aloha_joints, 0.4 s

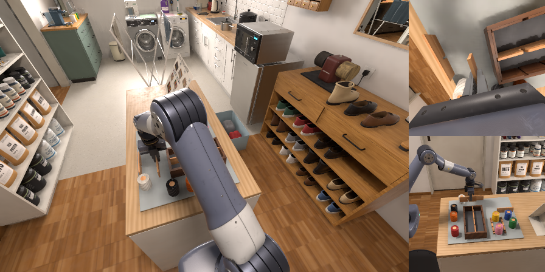R joints -21 52 69 0 60 21, 565 196 102, 0 0 -100, -1 -100 0, 5. Torso joints 580. Base. Camera 20 131 748, 68 -21 -70, -29 -96 0
[-0.369, 0.905, 1.199, 0.000, 1.041, 0.374, 0.05, 0.580, 0.000, 0.000, 0.000]

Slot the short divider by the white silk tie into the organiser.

[-0.358, 0.888, 1.190, 0.000, 1.069, 0.364, 0.00, 0.580, 0.000, 0.000, 0.000]
